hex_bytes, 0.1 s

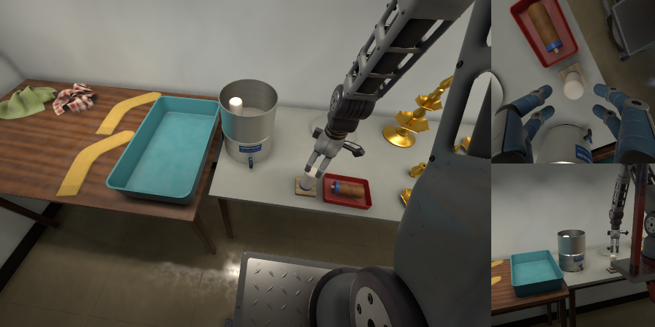R 243 555 387, 0 100 1, -59 1 -81, 62, tips 18 -39 146, 18 39 146, -18 39 146, -18 -39 146. Base. Camera 729, 0 82 57, 100 0 0

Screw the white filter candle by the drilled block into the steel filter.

7F68088468008008008378008138008007ED8008007EF80080080F801800800800
